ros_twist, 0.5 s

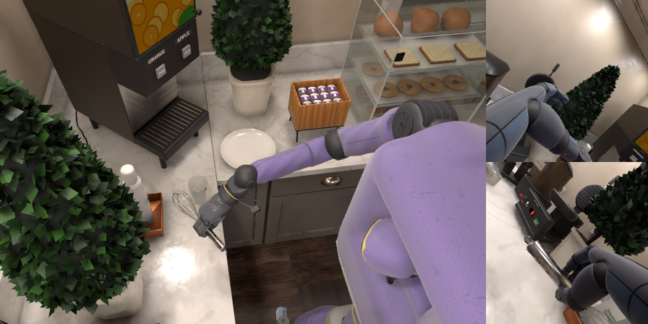R 511 -303 1025, 30 3 -95, 83 48 27, 13, tips 17 25 105, 26 54 107, 7 54 107. L 453 82 1416, 19 -98 -11, -98 -18 -5, 83, tips 17 11 104, 26 -92 107, 7 -92 107. Camera 490 229 1996, -10 -62 -78, -99 15 1

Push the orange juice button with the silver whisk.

right_twist: {linear: {x: -0.045, y: -0.152, z: 0.187}, angular: {x: 0.05, y: 0.01, z: 0.22}}
right_gripper: {position: 0.000}
right_thumb: {thumb_x: 0.000, thumb_y: 0.000, thumb_z: 0.000}
right_index: {index_x: 0.000, index_y: 0.000, index_z: 0.000}
right_middle: {middle_x: 0.000, middle_y: 0.000, middle_z: 0.000}
left_twist: {linear: {x: 0.000, y: -0.001, z: 0.000}, angular: {x: 0.00, y: 0.00, z: 0.00}}
left_gripper: {position: 0.083}
left_thumb: {thumb_x: 0.000, thumb_y: 0.000, thumb_z: 0.000}
left_index: {index_x: 0.000, index_y: 0.000, index_z: 0.000}
left_middle: {middle_x: 0.000, middle_y: 0.000, middle_z: 0.000}
